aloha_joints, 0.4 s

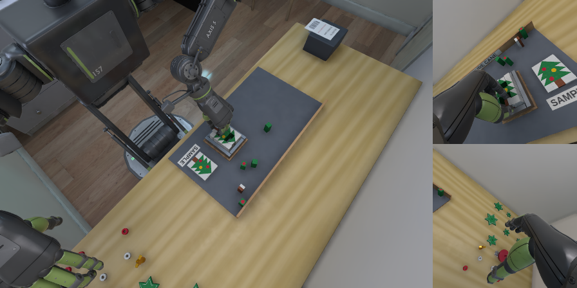R joints 90 64 -52 105 -104 97 -145, 479 -335 273, 0 0 -100, 100 0 0, 96, tips 15 -12 123, 21 106 124, 4 106 125, -13 107 122, -28 104 102. L joints 115 26 -121 119 64 -68 103, 454 75 68, -5 2 -100, -100 -5 5, 5, tips 15 -31 125, 16 -58 126, 6 -44 69, -10 -41 61, -21 -40 56. Torso joints 374. Base. Camera 673 -151 672, -28 28 -92, 77 64 -4
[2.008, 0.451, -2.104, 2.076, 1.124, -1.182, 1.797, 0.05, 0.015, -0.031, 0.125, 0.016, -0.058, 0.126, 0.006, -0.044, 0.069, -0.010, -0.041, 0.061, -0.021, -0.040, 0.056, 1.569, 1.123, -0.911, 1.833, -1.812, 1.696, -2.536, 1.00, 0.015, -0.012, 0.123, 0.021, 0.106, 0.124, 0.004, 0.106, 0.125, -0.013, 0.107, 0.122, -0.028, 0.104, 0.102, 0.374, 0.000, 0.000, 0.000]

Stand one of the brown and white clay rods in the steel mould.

[1.995, 0.447, -2.108, 2.075, 1.109, -1.182, 1.807, 0.01, 0.016, -0.038, 0.123, 0.016, -0.053, 0.124, 0.006, -0.044, 0.070, -0.011, -0.041, 0.061, -0.021, -0.040, 0.056, 1.569, 1.123, -0.911, 1.832, -1.812, 1.696, -2.537, 1.00, 0.015, -0.012, 0.123, 0.021, 0.106, 0.124, 0.004, 0.106, 0.125, -0.013, 0.107, 0.122, -0.028, 0.104, 0.102, 0.374, 0.000, 0.000, 0.000]
